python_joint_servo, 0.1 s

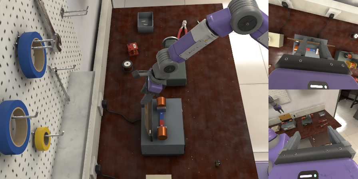R joints -1 11 -17 120 61 68 48, 405 -98 481, 20 92 -33, 98 -20 2, 94. L joints 81 21 -14 93 14 23 168, 20 741 293, 0 41 -91, 100 1 0, 42. Torso joints 373. Camera -809 678 1408, 61 8 -79, 2 -100 -8
right.servo_j([-0.022, 0.189, -0.304, 2.103, 1.063, 1.191, 0.840])
right.gripper.move(0.094)
left.servo_j([1.408, 0.361, -0.238, 1.618, 0.247, 0.410, 2.937])
left.gripper.move(0.042)
torso.move(0.373)

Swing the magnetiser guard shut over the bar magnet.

right.servo_j([-0.022, 0.188, -0.305, 2.101, 1.062, 1.193, 0.844])
left.servo_j([1.360, 0.465, -0.327, 1.542, 0.416, 0.408, 2.798])
torso.move(0.372)
